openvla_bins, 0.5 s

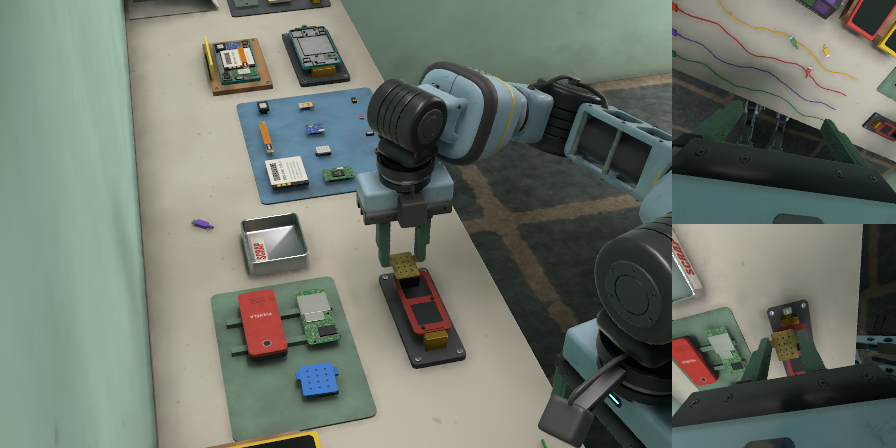R 86 38 1126, 2 78 62, 98 -14 15, 37. L 210 192 656, 2 78 62, -42 -56 71, 110. Camera 805, -2 -78 -62

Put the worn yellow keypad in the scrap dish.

51 93 159 129 126 128 80 128 128 128 128 128 128 255
